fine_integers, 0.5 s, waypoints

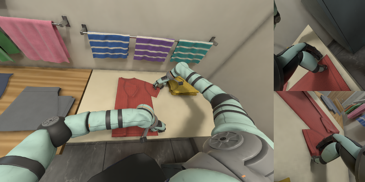R 507 -426 753, 0 1 -100, 36 93 1, 26, tips 12 20 104, 18 58 106, 3 58 105. L 252 -240 753, 0 0 -100, 36 93 0, 27, tips 12 -19 105, 18 -59 105, 3 -58 105. Base. Head -26 39. Camera 190 -38 1266, 53 -34 -78, -42 -90 10
50743,-42639,75342,5738,30885,113,2606,1240,1954,10422,1753,5803,10574,326,5838,10521,25183,-24010,75342,5717,30887,16,2667,1219,-1923,10470,1761,-5876,10500,341,-5824,10532,0,0,0,-4486,6811

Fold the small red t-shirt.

50946,-42230,75023,5752,30917,23,1084,1244,2530,10423,1757,4934,10563,334,4925,10511,25521,-23493,75095,5721,30904,-30,1072,1220,-2773,10470,1760,-5132,10503,342,-4895,10539,-6,-14,-4,-4480,6815
